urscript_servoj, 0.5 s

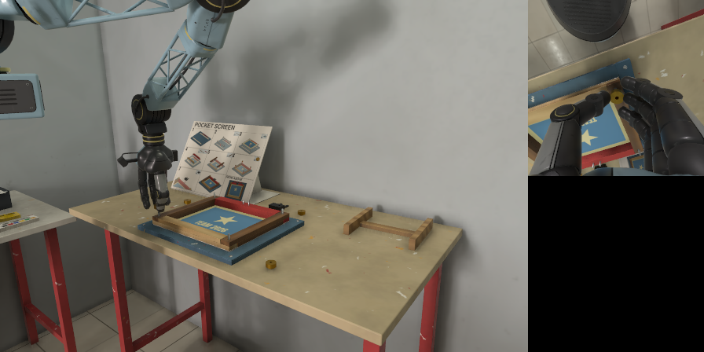R joints 34 79 53 136 68 -52 -164, 432 149 86, 0 8 -100, 1 100 8, 20, tips 0 -21 176, 30 16 177, 0 23 178, -30 16 177. Torso joints 777. Camera 169 -948 433, 48 84 -25, 86 -50 -2
servoj([0.5917, 1.3741, 0.9193, 2.3785, 1.1845, -0.9066, -2.8570])
rq_move(221)
set_thumb([0.000, -0.021, 0.176])
set_index([0.030, 0.016, 0.177])
set_middle([0.000, 0.023, 0.178])
set_ring([-0.030, 0.016, 0.177])
set_torso([0.777])

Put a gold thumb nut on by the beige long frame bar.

servoj([0.5861, 1.3858, 0.9062, 2.3706, 1.1663, -0.9045, -2.8497])
rq_move(246)
set_thumb([0.000, -0.017, 0.174])
set_middle([0.000, 0.015, 0.176])
